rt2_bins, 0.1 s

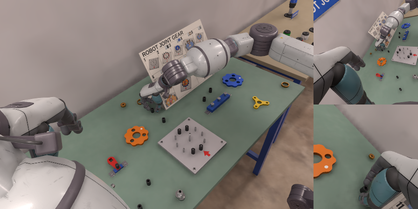R 891 40 27, 0 -1 -100, 98 17 0, 11, tips 21 35 153, 23 80 155, 9 54 93. L 670 560 478, 0 0 -100, -61 79 0, 119, tips 21 14 152, 30 -130 154, 6 -130 154. Base. Camera 380 644 820, 45 -56 -70, -83 -55 -9

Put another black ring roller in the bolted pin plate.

0 128 128 128 128 128 128 241 128 129 128 128 127 128 128 128 128 128 128 128 128 128 128 0 128 128 128 128 128 128 128 128 128 128 128 128
